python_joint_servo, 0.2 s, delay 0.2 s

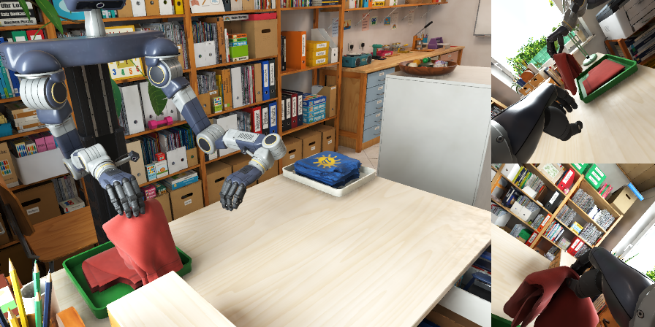R joints 55 -18 -53 120 -5 -33 -10, 519 -167 246, 61 -2 -79, 79 -3 61, 2, tips 16 40 123, 21 59 126, 4 57 126, -13 51 122, -28 51 109. L joints 25 38 -22 57 73 -98 -92, 529 134 143, -1 -38 -93, 3 93 -38, 27, tips 15 -26 124, 21 -67 125, 4 -68 125, -13 -68 122, -27 -70 109. Torso joints 632. Base. Camera 1348 -528 717, -69 62 -38, 68 73 -5
right.servo_j([0.957, -0.322, -0.931, 2.099, -0.082, -0.576, -0.180])
right.gripper.move(0.002)
right.move_thumb(0.016, 0.040, 0.123)
right.move_index(0.021, 0.059, 0.126)
right.move_middle(0.004, 0.057, 0.126)
right.move_ring(-0.013, 0.051, 0.122)
right.move_little(-0.028, 0.051, 0.109)
left.servo_j([0.433, 0.666, -0.389, 1.000, 1.269, -1.712, -1.614])
left.gripper.move(0.027)
left.move_thumb(0.015, -0.026, 0.124)
left.move_index(0.021, -0.067, 0.125)
left.move_middle(0.004, -0.068, 0.125)
left.move_ring(-0.013, -0.068, 0.122)
left.move_little(-0.027, -0.070, 0.109)
torso.move(0.632)
base.move(0.000, 0.000, 0.000)

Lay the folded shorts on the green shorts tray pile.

right.servo_j([0.921, -0.347, -0.881, 2.071, -0.062, -0.514, -0.208])
right.gripper.move(0.000)
right.move_thumb(0.019, 0.068, 0.110)
right.move_index(0.020, 0.037, 0.117)
right.move_middle(0.004, 0.046, 0.121)
right.move_ring(-0.012, 0.050, 0.121)
left.gripper.move(0.026)
